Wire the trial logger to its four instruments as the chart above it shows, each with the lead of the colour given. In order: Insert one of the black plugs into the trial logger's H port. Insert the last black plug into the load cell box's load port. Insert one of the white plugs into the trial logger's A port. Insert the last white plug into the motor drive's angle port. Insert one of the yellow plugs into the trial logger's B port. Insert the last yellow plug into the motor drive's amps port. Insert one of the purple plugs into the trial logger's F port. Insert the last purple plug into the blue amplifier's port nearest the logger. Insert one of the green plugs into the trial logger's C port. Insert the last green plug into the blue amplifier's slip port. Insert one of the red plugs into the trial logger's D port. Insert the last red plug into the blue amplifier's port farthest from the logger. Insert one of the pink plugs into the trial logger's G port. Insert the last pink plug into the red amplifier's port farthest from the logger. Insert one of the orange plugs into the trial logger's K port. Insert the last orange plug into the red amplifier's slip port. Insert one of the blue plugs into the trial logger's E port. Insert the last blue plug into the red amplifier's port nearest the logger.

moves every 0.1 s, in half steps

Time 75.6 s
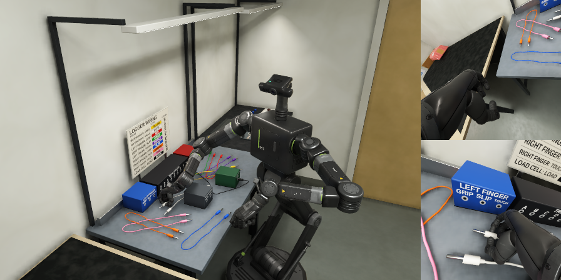C525 R431786633480595477425500567001t517535606i520557608m507544566r490540559l479540553e485727701 L531740531500600500597500526016t517475606i517431608m506456574r490460566l478461559e631692517

hold
Rt503510495m500501498l500501499
Re514520499
R500498500m500501499r499501499l500501499e530538497
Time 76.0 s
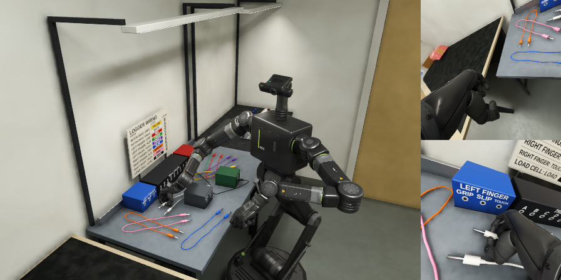C525 R431786633480595477425500566001t518535606i520557608m506544563r490541557l478541552e486728701 L531740531500600500597500526016t517475606i517431608m506456574r490460566l478461559e631692517

Re538548494
Re538546491
Rr500502499e540546488
Re542544484
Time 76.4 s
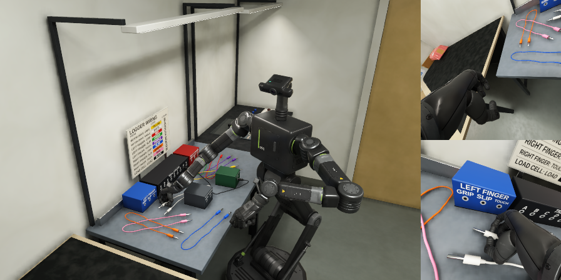C525 R431786633480595477425500566001t518534606i520557608m506545563r490542556l478542551e493737699 L531740531500600500597500526016t517475606i517431608m506456574r490460566l478461559e631692517

Re544542481
Rt502511495i501488493e544540478
Re545540474
R501498501e545536471
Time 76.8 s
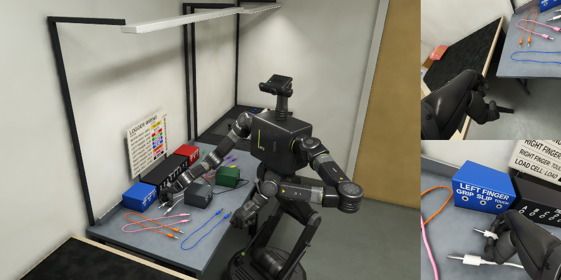C525 R431786633480595477425500566001t518534606i520557608m506545563r490543556l478542551e502746694 L531740531500600500597500526016t517475606i517431608m506456574r490460566l478461559e631692517

R501494501e532522480
R501488501t502510495i501489494
R499498504
hold
